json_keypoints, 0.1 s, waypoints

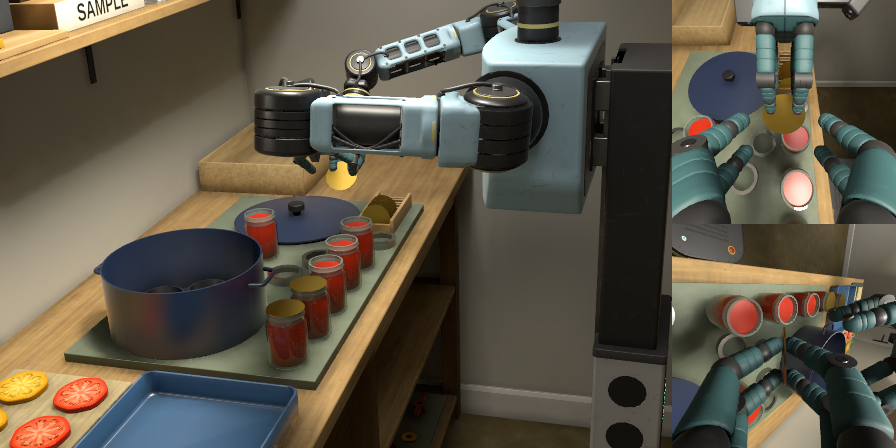R 458 -213 218, -3 71 -71, -3 71 71, 0, tips 19 -8 131, 19 7 131, -19 7 131, -19 -8 131. L 455 -153 250, 3 -71 -70, -100 -5 0, 65, tips 19 41 131, 19 -41 131, -19 -40 131, -19 40 131. Base. Camera -155 1386 777, 34 -86 -37, -94 -35 -6
{"right": {"points": [461.9, -297.3, 302.6, 458.1, -219.7, 210.6, 457.5, -205.5, 224.7], "thumb": [18.6, -7.7, 130.8], "index": [18.6, 7.4, 131.2], "middle": [-18.6, 7.2, 130.7], "ring": [-18.6, -8.0, 130.8]}, "left": {"points": [451.0, -68.5, 334.7, 412.5, -155.4, 250.0, 497.4, -151.5, 250.1], "thumb": [18.7, 40.6, 131.0], "index": [18.6, -40.5, 130.8], "middle": [-18.6, -40.5, 130.9], "ring": [-18.6, 40.1, 130.9]}, "base": [0.0, 0.0, 0.000]}

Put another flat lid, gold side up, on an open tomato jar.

{"right": {"points": [461.5, -296.2, 304.1, 458.2, -219.6, 211.2, 457.6, -205.3, 225.2], "thumb": [18.6, 0.4, 126.8], "index": [18.6, -6.1, 124.2], "middle": [-18.6, -5.6, 124.2], "ring": [-18.6, 4.4, 124.4]}, "left": {"points": [451.2, -77.2, 326.6, 412.0, -163.5, 241.3, 498.1, -159.8, 241.6], "thumb": [18.7, 41.5, 131.0], "index": [18.6, -41.3, 130.8], "middle": [-18.6, -40.8, 130.9], "ring": [-18.6, 41.1, 130.9]}}
